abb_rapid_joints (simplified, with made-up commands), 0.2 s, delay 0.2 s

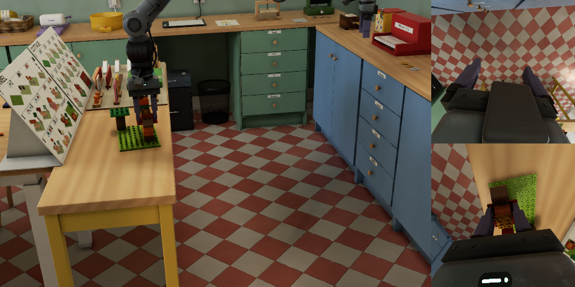R joints -44 67 -92 63 45 2 -16, -269 -608 851, 0 -1 -100, -94 -33 0, 42. L joints 12 -2 -10 88 2 -100 8, 495 169 945, 0 0 -100, 0 -100 0, 94. Torso joints 607. Base. Camera 155 -2036 1389, -13 91 -40, 99 13 -4
T_ROB_R: MoveAbsJ [-43.7,67.3,-91.7,62.7,45.3,2.2,-15.8], v10, fine, tool0;
T_ROB_R: g_MoveTo 41.6;
T_ROB_L: MoveAbsJ [11.7,-1.7,-10.0,88.0,2.4,-99.7,7.8], v10, fine, tool0;
T_ROB_L: g_MoveTo 94.0;
Set_torso [606.5];
Set_base [0.0,0.0,0.0];

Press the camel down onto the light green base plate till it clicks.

T_ROB_R: MoveAbsJ [-43.9,68.1,-91.7,63.6,45.4,2.5,-15.8], v30, fine, tool0;
T_ROB_R: g_MoveTo 41.5;
